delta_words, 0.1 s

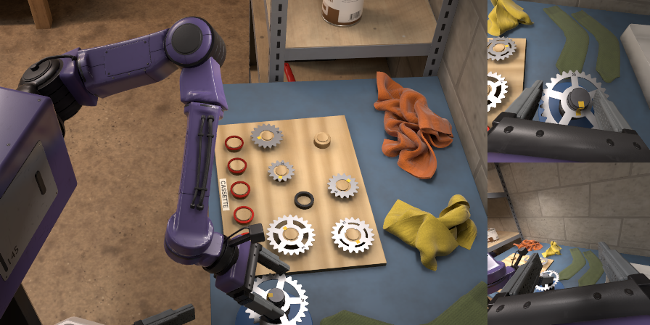R -59 855 401, 89 7 45, 46 -9 -88, 94. L 59 1086 614, 74 66 -11, -15 0 -99, 83. Base. Camera 1210, 0 76 65, 100 0 0

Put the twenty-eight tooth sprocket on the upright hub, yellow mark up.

R right 0 L down 7 close 10 B500500500
